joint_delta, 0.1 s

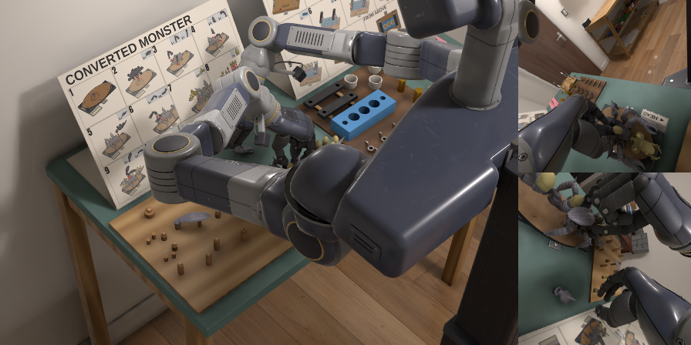R joints 11 65 -72 30 109 -78 -145, 595 -24 70, 36 40 -84, -79 61 -4, 12, tips 15 33 124, 24 61 125, 6 60 125, -10 40 66, -21 40 59. L joints 7 72 -98 60 116 -60 -81, 447 -88 79, 4 -4 -100, 52 86 -1, 12, tips 15 -28 124, 15 -67 125, 7 -43 72, -10 -40 65, -22 -39 57. Torso joints 649. Base. Camera -402 787 1345, 50 -46 -73, -66 -75 1

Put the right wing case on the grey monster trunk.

R500500500500500500500499t500500500i500500500m500500500r500500500l500500500 L497500501498500500501501t500501500i500500500m500500502r500500501l500500501
